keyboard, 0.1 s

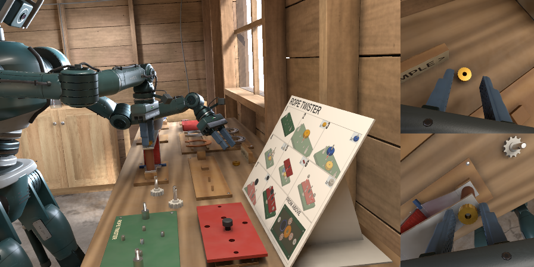R -181 245 1145, 0 100 0, -27 0 -96, 35. L 81 307 1281, 54 73 -43, -62 0 -79, 38. Base. Camera 381, -1 20 98, 100 6 0

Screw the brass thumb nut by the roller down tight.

R> q13
